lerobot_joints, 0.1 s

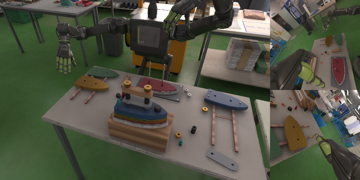R joints 62 66 -36 96 80 -80 -13, 517 -380 100, 8 -12 -99, 85 53 1, 26, tips 55 104 75, 27 141 100, 4 149 108, -17 145 97, -39 120 89. L joints 135 44 -89 67 128 -97 -17, 445 223 387, -4 -3 -100, -55 84 0, 94, tips 15 8 124, 21 -101 126, 4 -101 125, -13 -102 122, -27 -99 105. Torso joints 235. Base. Camera 1231 304 667, -72 -26 -64, -34 94 0
{"right_j1.pos": 61.8, "right_j2.pos": 66.0, "right_j3.pos": -36.5, "right_j4.pos": 95.7, "right_j5.pos": 80.3, "right_j6.pos": -79.7, "right_j7.pos": -13.0, "right_grip.pos": 27, "right_thumb_x.pos": 55.3, "right_thumb_y.pos": 103.9, "right_thumb_z.pos": 74.6, "right_index_x.pos": 26.7, "right_index_y.pos": 140.9, "right_index_z.pos": 100.3, "right_middle_x.pos": 4.1, "right_middle_y.pos": 148.6, "right_middle_z.pos": 107.9, "right_ring_x.pos": -17.3, "right_ring_y.pos": 144.6, "right_ring_z.pos": 97.2, "right_little_x.pos": -39.3, "right_little_y.pos": 119.5, "right_little_z.pos": 89.5, "left_j1.pos": 134.6, "left_j2.pos": 43.6, "left_j3.pos": -89.0, "left_j4.pos": 67.2, "left_j5.pos": 128.3, "left_j6.pos": -96.8, "left_j7.pos": -16.7, "left_grip.pos": 98, "left_thumb_x.pos": 15.4, "left_thumb_y.pos": 7.6, "left_thumb_z.pos": 124.5, "left_index_x.pos": 20.8, "left_index_y.pos": -101.4, "left_index_z.pos": 125.5, "left_middle_x.pos": 3.7, "left_middle_y.pos": -101.4, "left_middle_z.pos": 125.1, "left_ring_x.pos": -12.8, "left_ring_y.pos": -102.3, "left_ring_z.pos": 121.8, "left_little_x.pos": -27.3, "left_little_y.pos": -99.2, "left_little_z.pos": 105.0, "t1.pos": 234.6, "forward.pos": 0.0, "left.pos": 0.0, "turn_left.pos": 0.0}

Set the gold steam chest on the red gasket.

{"right_j1.pos": 57.2, "right_j2.pos": 69.7, "right_j3.pos": -34.0, "right_j4.pos": 93.5, "right_j5.pos": 88.8, "right_j6.pos": -76.0, "right_j7.pos": -27.2, "right_grip.pos": 28, "right_thumb_x.pos": 55.7, "right_thumb_y.pos": 103.8, "right_thumb_z.pos": 74.6, "right_index_x.pos": 27.0, "right_index_y.pos": 143.9, "right_index_z.pos": 96.0, "right_middle_x.pos": 4.1, "right_middle_y.pos": 152.9, "right_middle_z.pos": 101.5, "right_ring_x.pos": -17.4, "right_ring_y.pos": 144.4, "right_ring_z.pos": 97.5, "right_little_x.pos": -39.6, "right_little_y.pos": 122.8, "right_little_z.pos": 84.9, "left_j1.pos": 136.0, "left_j2.pos": 47.2, "left_j3.pos": -90.3, "left_j4.pos": 83.8, "left_j5.pos": 126.5, "left_j6.pos": -87.9, "left_j7.pos": -1.7, "left_grip.pos": 98, "left_thumb_x.pos": 15.2, "left_thumb_y.pos": 7.8, "left_thumb_z.pos": 124.5, "left_index_x.pos": 20.9, "left_index_y.pos": -101.2, "left_index_z.pos": 125.6, "left_middle_x.pos": 3.7, "left_middle_y.pos": -101.7, "left_middle_z.pos": 125.0, "left_ring_x.pos": -12.9, "left_ring_y.pos": -102.1, "left_ring_z.pos": 121.8, "left_little_x.pos": -27.8, "left_little_y.pos": -101.7, "left_little_z.pos": 104.0, "t1.pos": 234.8, "forward.pos": 0.0, "left.pos": 0.0, "turn_left.pos": 0.0}
